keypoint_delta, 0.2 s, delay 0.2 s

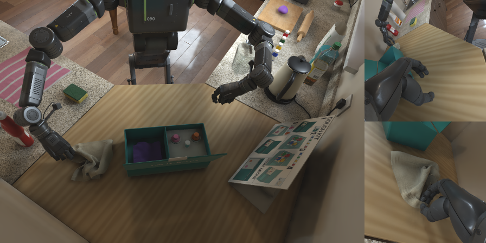R -362 976 411, 5 100 -3, 81 -6 -59, 2, tips 16 41 120, 22 58 123, 6 59 122, -10 40 64, -21 39 58. L 298 865 666, 0 100 0, 100 0 -4, 46, tips 15 -16 124, 24 -77 125, 6 -77 125, -10 -40 66, -21 -39 60. Base. Camera 988, 10 85 52, 99 -12 0

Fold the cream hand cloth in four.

R496500503506500496499500502t501514494i499491497m500492497r500500495l500500497 L500500500496500500505500500t500499500i500500500m500500500r500501499l500500499 B500500500
